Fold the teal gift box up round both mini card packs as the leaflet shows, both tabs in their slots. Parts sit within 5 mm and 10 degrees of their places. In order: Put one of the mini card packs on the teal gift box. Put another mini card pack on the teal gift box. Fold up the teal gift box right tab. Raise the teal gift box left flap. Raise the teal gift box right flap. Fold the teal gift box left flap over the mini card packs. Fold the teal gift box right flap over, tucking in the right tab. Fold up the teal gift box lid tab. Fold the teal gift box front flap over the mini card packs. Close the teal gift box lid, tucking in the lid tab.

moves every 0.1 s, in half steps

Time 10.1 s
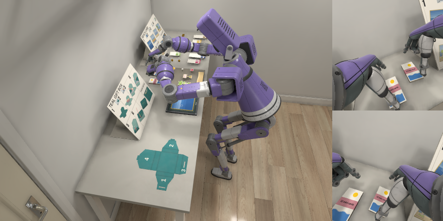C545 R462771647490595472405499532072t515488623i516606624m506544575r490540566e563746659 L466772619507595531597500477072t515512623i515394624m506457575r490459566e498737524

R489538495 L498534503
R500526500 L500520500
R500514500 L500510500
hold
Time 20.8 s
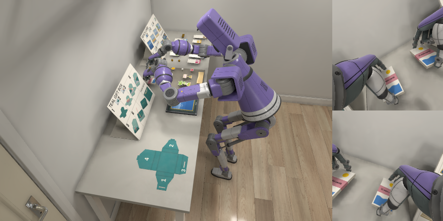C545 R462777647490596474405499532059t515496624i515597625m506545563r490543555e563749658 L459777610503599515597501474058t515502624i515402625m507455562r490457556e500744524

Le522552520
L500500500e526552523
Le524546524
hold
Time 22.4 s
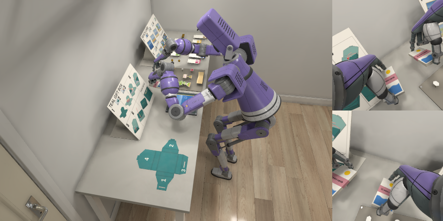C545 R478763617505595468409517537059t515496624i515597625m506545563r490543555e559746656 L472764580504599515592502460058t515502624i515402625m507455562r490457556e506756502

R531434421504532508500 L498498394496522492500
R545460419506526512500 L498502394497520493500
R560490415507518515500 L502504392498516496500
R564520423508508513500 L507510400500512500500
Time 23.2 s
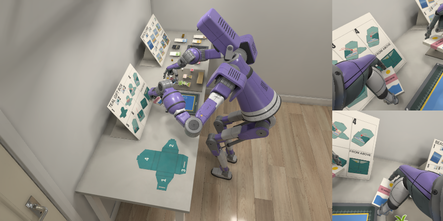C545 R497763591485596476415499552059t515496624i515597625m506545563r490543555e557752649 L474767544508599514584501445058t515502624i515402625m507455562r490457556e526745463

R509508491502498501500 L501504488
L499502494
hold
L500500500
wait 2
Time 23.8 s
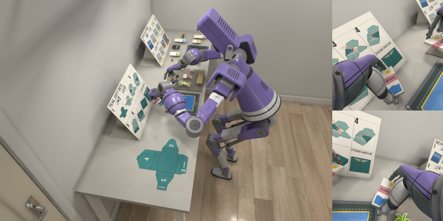C545 R497764590485596477414499552059t515496624i515597625m506545563r490543555e557752649 L474767543508599513584501445058t515502624i515402625m507455562r490457556e527744462

B500502501
B499505503
B498508505
R500500497 B497512506
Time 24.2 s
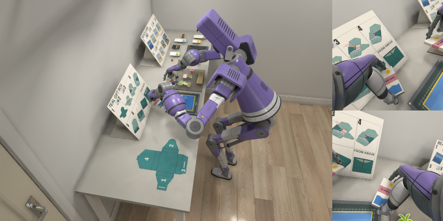C545 R497764588485596477414499551059t515496624i515597625m506545563r490543555e556752646 L474767540508599513584501446058t515502624i515402625m507455562r490457556e527744459

B496515508
B495518510
B494521512
B493525513
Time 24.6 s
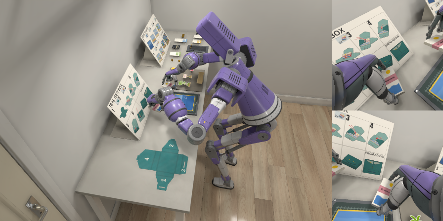C545 R494764575486596476412499548059t515496624i515597625m506545563r490543555e552752637 L473767527507599514586501449058t515502624i515402625m507455562r490457556e529744449

B493528515
B492530517
B492532518
B491533518
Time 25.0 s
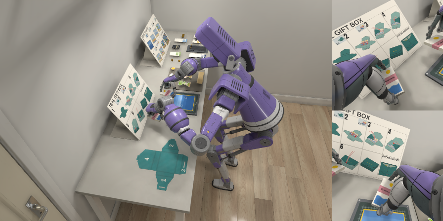C545 R491764556487596476410499544059t515496624i515597625m506545563r490543555e546752621 L472767506507599514588501453058t515502624i515402625m507455562r490457556e532744432

B490535520
B490537521
B490538521
B490538521
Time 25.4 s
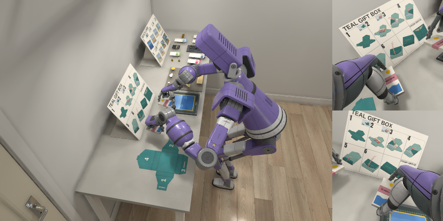C545 R489764531488596475407499538059t515496624i515597625m506545563r490543555e539752601 L473767481506599515591501459058t515502624i515402625m507455562r490457556e537744411

B490538521
B489539522
B489539522
B489540522
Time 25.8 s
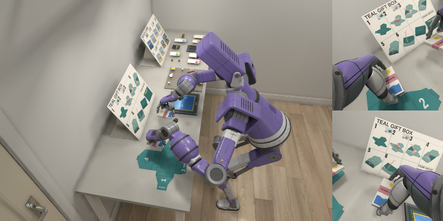C545 R488764506490596474405499532059t515496624i515597625m506545563r490543555e534752579 L475767455505599515594501465058t515502624i515402625m507455562r490457556e544744390

B490539522
B490537521
B490536520
B491534519
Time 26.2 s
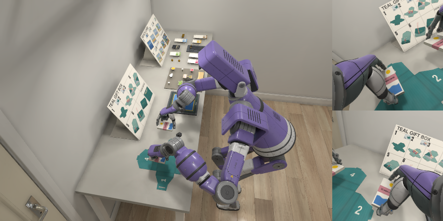C545 R488764482492596474403499526059t515496624i515597625m506545563r490543555e530752557 L479767430504599515596501471058t515502624i515402625m507455562r490457556e552744369

B491533518
B492531517
B493529516
B494525514
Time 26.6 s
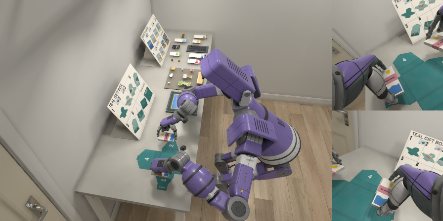C545 R490764465493596473402499522059t515496624i515597625m506545563r490543555e527752539 L483767412503599515597501475058t515502624i515402625m507455562r490457556e559744352

Lt499490501i501509502r500499500 B494522512
B495520511
B495517510
B496514508
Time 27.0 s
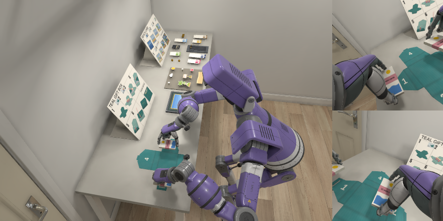C545 R491764450494596473402499518059t515496624i515597625m506545563r490543555e526752527 L486767398503599516598501479058t514502624i515402625m507455562r490457556e564744342

B497510505
Lt501489501 B499507503
hold
hold
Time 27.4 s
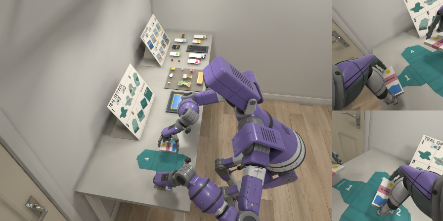C545 R492764447494596473402499517059t515496624i515597625m506545563r490543555e526752523 L487767394502599516598501480058t514502624i515401625m507455562r490457556e566744338

hold
hold
hold
R500522497 Lt502490501
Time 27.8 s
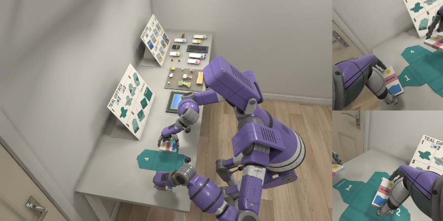C545 R492764447494596473402499517059t515496624i515597625m506545563r490543555e526752523 L487767395502599515598501479058t514502624i516401625m507455562r490457556e566744338

R501546496500502500500
R499566494500504500500
R499570494500504500500
R501564496
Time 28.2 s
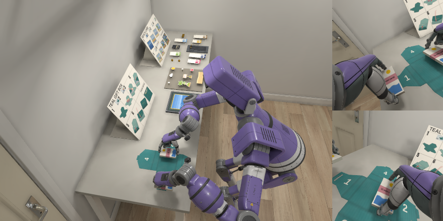C545 R492778446494596473402499519059t515496624i515597625m506545563r490543555e530759524 L487767395502599515598501479058t515502624i515401625m507455562r490457556e566744338

R500552497e514518508
R498536499
R500526500
R502514501
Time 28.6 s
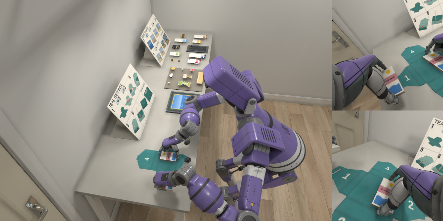C545 R492785446494596473402499519059t515496624i515597625m506545563r490543555e532762525 L487767395502599515598501479058t515502624i515401625m507455562r490457556e566744338

hold
R500500500
hold
Rt500506501i501493501
Rt500502500i500498500
R500498500t500499500i500501500
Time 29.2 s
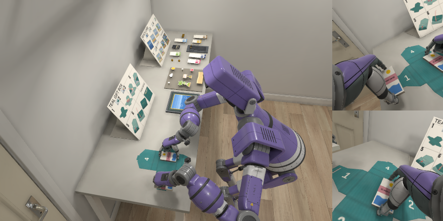C545 R492785446494596473402499519060t515496624i515597625m506545563r490543555e532763525 L487767395502599515598501479058t515502624i515401625m507455562r490457556e566744338

R500496500t500499500i500501500
R500492500t500498500i500502500
R500476503t500498500i500502500
R501462508503496500500t500495499i500505499m500500502r500499502
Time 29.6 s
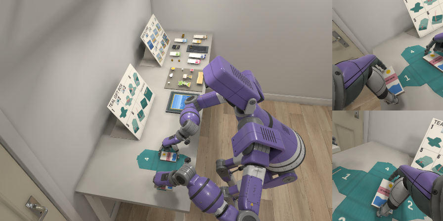C545 R492783446494596473402499519064t515493624i515600625m506545563r490543555e532762525 L487767395502599515598501479058t515502624i515401625m507455562r490457556e566744338

R503468524509486501500t500494499i500506499m500499506r500499505
R504486539513478502500r500499505 L500500503
R506498548515474503500m500500506r500499505e509478557 L501504513
R506502551515472503500m500500506r500499505e514476561 L501506523
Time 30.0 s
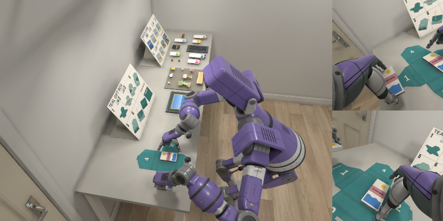C545 R493779454495598480400496505072t515487623i515606624m506544569r490542561e532757533 L487767396502599515598501479058t515502624i515401625m507455562r490457556e565744339

R507504553517472504500r500499505e518478561 L503510531
R508504552515472506500 L502512538
R508504552515470506500m500500501 L503516548
R506502551515472506500 L503518551500498500500
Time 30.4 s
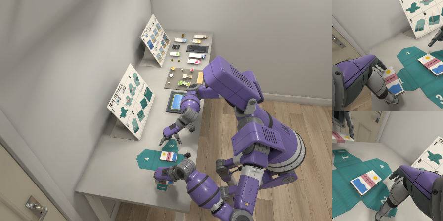C545 R494780465494599491402493483072t515487623i515606624m506544574r490541565e537753546 L488770404502599515598501479058t515502624i515401625m507455562r490457556e561750342

R508504552514472508500 L504518554
R508504552515472510500 L504520557
R508504547513474509500 L503518558
R506502543511476508500 L503518558
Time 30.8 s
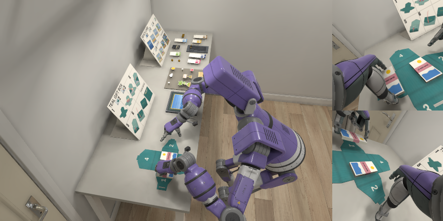C545 R495780476488599500408489463072t515487623i515606624m506544574r490541566e544749557 L488774416502599516598501480058t515502624i515401625m507455562r490457556e555757349

R505502535508482506500 L501518554
R504502525505488503500 L503516548
R504502512503494502500 L503514541
L503512534500498500500
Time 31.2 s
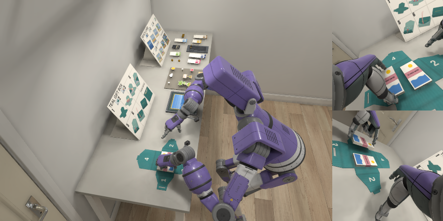C545 R496781482485599503412488453072t515487623i515606624m506544574r490541566e549747563 L489777425502599515598501480058t515502624i515401625m507455562r490457556e549762356

R500500500 L502510526
L502506518
L500502510
L500502507
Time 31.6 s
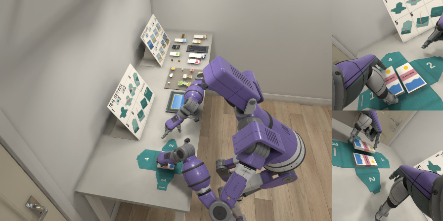C545 R496781482485599504412488453072t515487623i515606624m506544574r490541566e549747563 L489779431502599515598501481058t515502624i515401625m507455562r490457556e547764360

hold
L500500500
hold
hold
Rt500503501i500498501 L498516499500502500500
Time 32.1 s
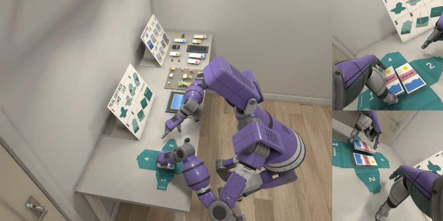C545 R496781482485599504412488453072t515487623i515605624m506544574r490541566e549747563 L489779431502599516598501481058t515502624i515401625m507455562r490457556e547764360

Rt500508502i500492502 L498530496500504500500
Rt500511501i500489501 L500532497
Rt500511501i500489501 L500526500
Rt501509499i500493499 L500514500
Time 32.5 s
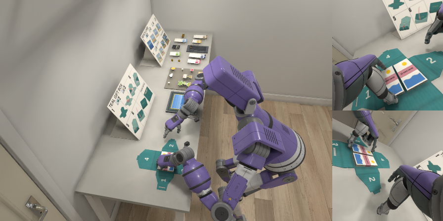C545 R496781482485599504412488453053t515500625i515592626m506544574r490541566e549747563 L489786431502599515598501479058t515502624i515401625m507455562r490457556e550766359

Rt501509493i500491490
Rt500511486i500490486
Rt500511484i501490484
Rt500510488i501491490
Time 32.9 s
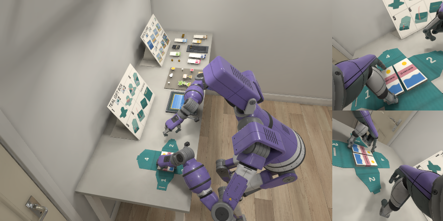C545 R496781482485599504412488453032t516514610i516578610m506544574r490541566e549747563 L489786430502599516598501479058t515502624i516401625m507455562r490457556e550766359

Rt501512494i501490495
Rt501510498i501490499
Rt502511499i501495500 Lt500492501i499507501
Ri501495500 Lt500497500i500503500
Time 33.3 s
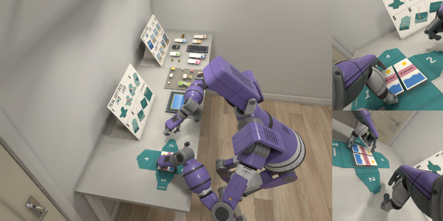C545 R496781482485599504412488453016t517525607i517569608m506544574r490541566e549747563 L489786430502599515598501479058t515502624i516401625m507455562r490457556e550766359

Rt500498500i501498499 L500500500t500501500i500499500
Rt500502498i502490496m500500498r500500498 L500498500t500501500
Rt500498500i500498500m500500501r500499501 L500494500t500502500i500499500
Rt500503500m500500501 L500478500t500502500i500498500
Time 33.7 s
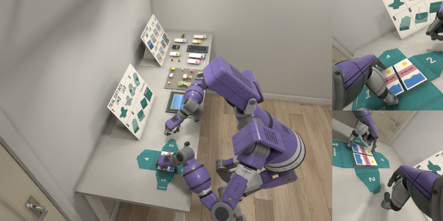C545 R496781482485599504412488453011t517528606i518563606m506543574r490540565e549747563 L489785430502599515598501480062t515504624i515399625m507455562r490457556e550766359

Rt500505499i500497500m499500500r500500501 L499462502t500506500i500496499m500500501r500501501
Rt500500501i500501501m499500500 L499456502t500508499i500496499m500501506r500502504
Rt500500501 L500460500m500500507r500503507
Rt500498501i499503501m500500501 L500476500m500500507r500502507
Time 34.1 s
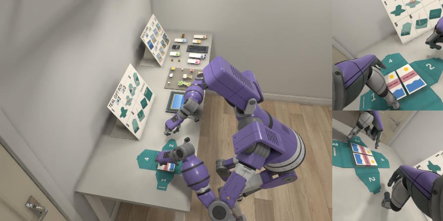C545 R496781482485599504412488453010t517529607i518564608m506543574r490540566e549747563 L489776431502599516598501480071t515512623i515395624m507456568r490459561e546763360

Lm500500506r500501505
Lr500500503
Lm500500503r500500502
L500500497t500494502i500502501
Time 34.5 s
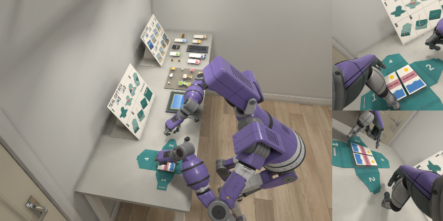C545 R496781482485599504412488453010t517529607i518565608m506543574r490540566e549747563 L489776431502599515598501480072t515512623i515395624m507456574r490460566e546763360

L494502481498506503500t500488501i500507501
L488504462494514505500i500511501
R498500499501498498500 L484508440489520509500t500490499i500512500
L478512423488524511500t500492496i500513492
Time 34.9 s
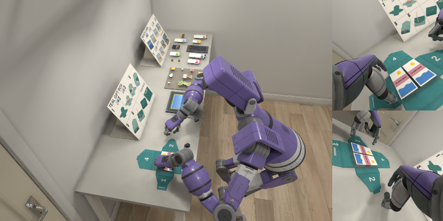C545 R496781482485599504413489453010t517529607i518565608m506543574r490540566e549747563 L486777423500599511596503471053t516500624i515406625m507456574r490460566e550760354

L475512417486526512500t500489489i500513485
L474512411487528515500t500488484i500512484
L476512415487526515500t500491486i501510490e548454453
R498500499 L476510422488524514500t501490492i502510496e539454461
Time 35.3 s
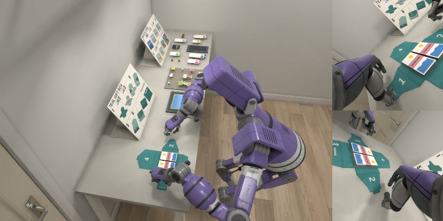C545 R496781482485599504413489453010t517529607i518565608m506543574r490540566e549746563 L480780403490599501586509450029t516484608i516425608m507456574r490460566e560751343

L482508439492518511500t501489497i501509499
L488506458494512508500t501490499
L493506475497508505500t501492500i500505500
L496502488t500501500i500502500
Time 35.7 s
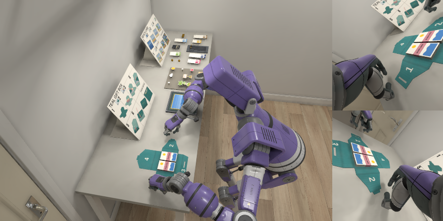C545 R496781482485599504413489453010t517529607i518565608m506543574r490540566e549746563 L478781394484599499581512443013t517473607i517433608m507456574r490460566e565746339

Lt500498498i502508497m500500498r500500498
Lt500501500i500502500m500501500r500500501
Lt501497500r500500501
Lt500496499i500503499r500500501
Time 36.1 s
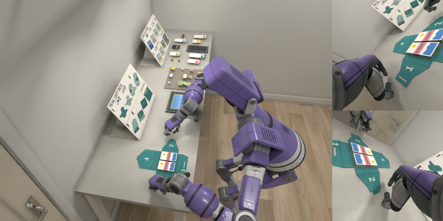C545 R496781482485599504413489453010t517529607i518565608m506543574r490540566e549746563 L478781394485599499581512443011t518473606i518436607m507457574r490460566e565746339

R500502500 L500502500t500499500i500499500
R500512500 L500512500t500499500
R502524501500498500500e507504505 L502524501
R503530500 L500528503i500499501
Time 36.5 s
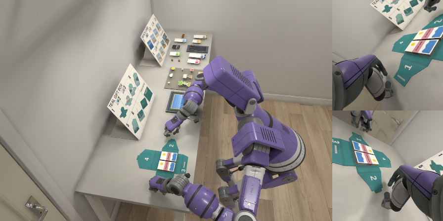C545 R496784482485599504413489452010t517529607i518565608m506543574r490540566e549747563 L478784394485599499581512443009t517471606i518436607m507457574r490460566e566746339

R502528501 L502528501497500500500
R500524500499500502500 L502524501
R502520501 L502518501
R502516501 L500514500
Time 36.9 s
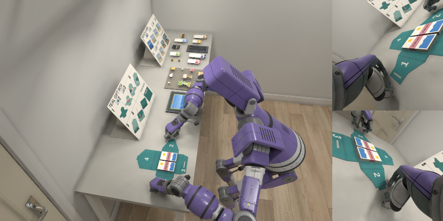C545 R496789482485599503413488452010t517529607i518565608m506543574r490540566e551749563 L478789394484599497581512442009t517471606i518435608m507457574r490460566e566748340

R500512500 L500512500
R498508499 L500510500
R501506498 L500508500
hold
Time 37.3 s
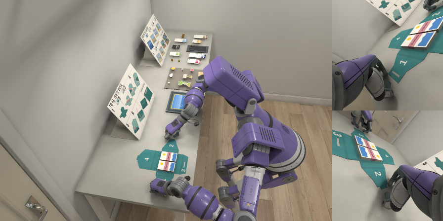C545 R496790482484599503413488452010t517529606i518565608m506543574r490540566e552750563 L478790394484599497581512442009t517470606i518435608m507457574r490460566e566749340

R500504500
Lt500501501
hold
Rt501500501 L499502502
R498502486 L501502508
R495502472 L503500517
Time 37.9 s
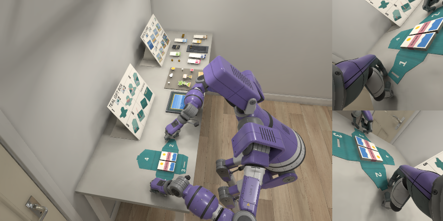C545 R496790480485599503413488452010t517529606i518565608m506543574r490540566e551751562 L478790396484599498581511443009t517471606i518435608m507457574r490460566e566749340

R493500471 L503500517
R494500477 L502500511t501501501
R497500483
R498500486t504501500
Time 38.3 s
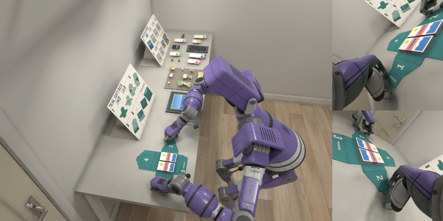C545 R495790477485599504413488452011t514528607i518565608m506543574r490540566e548752559 L478790397484599497581511442010t514472607i518435608m507457574r490460566e566750341

R498500489501500498500 Lt505500500
R499500492t506502499 Lt506499500
R500500493502500494500t507503498 Lt506499499
R499498494504500491500 Lt507499499
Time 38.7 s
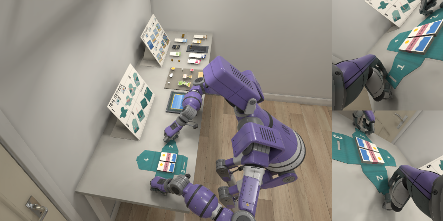C545 R495790477488599506413492452012t515527608i518565608m506543574r490540566e546752558 L478790397484599497581511442011t514472607i518435608m507457574r490460566e566750341

R499496494505500489500t508504498 Lt507498499
R499494494505500489500t507504497 Lt508498499
R500494493504500491500t507505497
R500496493503500492500e482488490
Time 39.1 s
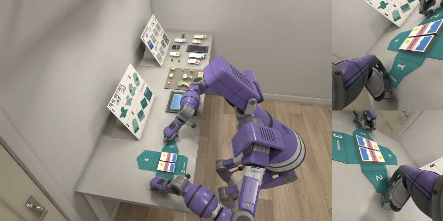C545 R495789477495599510413500451012t517527607i518565608m506543574r490540566e543750556 L478790397484599497581511442011t515472607i518435608m507457574r490460566e566750341

R500498490502500494500t506506497 Lt508497499
R500502490 Lt508497498
R499504492499502502500t501503499 L499502502
R499502492497502508500t499501500 Lt501499499
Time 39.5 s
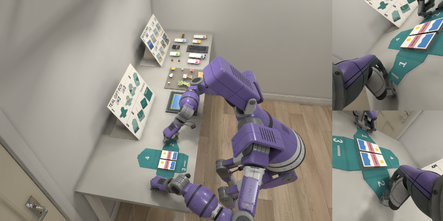C545 R495789475496599509412501452006t522533604i518565608m506543574r490540566e541749554 L478790397484599498581511442008t523469605i518435608m507457574r490460566e565751341

R499502492496500509500t497498501 L500500497t499500500
R499502494496500509500t496496502 Lt497501501
R501494498494500508500 Lt495502501
R502488501493500510500t498498501
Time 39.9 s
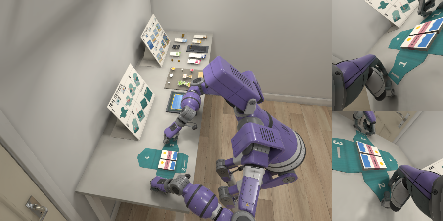C545 R495788474489599506413493452009t519530606i518565608m506543574r490540566e543751555 L478790397484599498581511442009t519470606i518435608m507457574r490460566e566751341

R501484506496500509500 L500500497t497501501
R501486508497500508500
R503490519
R505496531
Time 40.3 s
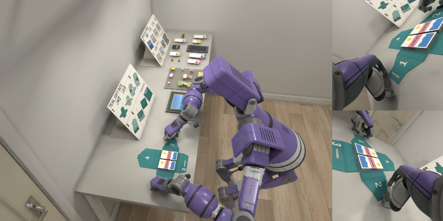C545 R495786477485599504413488452010t518529606i518565608m506543574r490540566e546750558 L478790397484599498581511442009t518470606i518435608m507457574r490460566e566750341

R504498525
Lt499501500
hold
hold
R503502507 Lt500501501
